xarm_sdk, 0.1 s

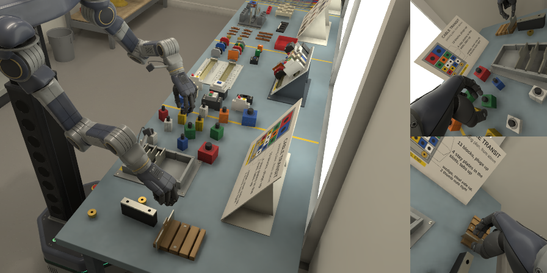R 560 -288 112, 0 0 -100, 100 -1 0, 15, tips 15 32 125, 24 62 126, 7 62 126, -10 40 66, -22 39 60. L 447 152 132, 0 0 -100, -86 51 0, 32, tips 15 -23 124, 24 -70 125, 6 -71 125, -10 -40 66, -21 -39 60. Base. Camera 877 -953 960, -22 74 -63, 95 32 5
right.set_servo_cartesian([560.5, -288.4, 111.8, 179.7, -0.2, 89.5])
right.set_gripper_position(135)
right.move_thumb(14.9, 31.7, 125.0)
right.move_index(24.0, 61.9, 125.7)
right.move_middle(6.6, 62.1, 125.8)
right.move_ring(-9.9, 40.1, 65.9)
right.move_little(-21.5, 38.9, 59.6)
left.set_servo_cartesian([447.5, 151.5, 132.3, 179.9, 0.0, -120.6])
left.set_gripper_position(286)
left.move_thumb(15.0, -23.4, 124.0)
left.move_index(23.8, -70.4, 125.2)
left.move_middle(6.0, -71.1, 124.9)
left.move_ring(-10.1, -40.3, 66.2)
left.move_little(-20.9, -39.0, 59.8)
base.move(0.0, 0.0, 0.0)

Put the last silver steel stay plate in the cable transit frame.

right.set_servo_cartesian([581.2, -324.8, 107.8, 179.7, 0.0, 89.4])
right.move_thumb(14.2, 31.2, 125.0)
right.move_index(24.0, 62.7, 125.7)
right.move_middle(6.6, 62.5, 125.7)
right.move_ring(-10.0, 40.2, 65.8)
right.move_little(-21.0, 38.9, 59.1)
left.set_gripper_position(288)
left.move_thumb(15.1, -23.3, 124.0)
left.move_index(23.7, -70.8, 124.9)
left.move_middle(6.0, -71.2, 124.9)
left.move_ring(-10.2, -40.7, 65.9)
left.move_little(-20.6, -39.2, 59.7)
base.move(0.0, -0.1, 0.0)
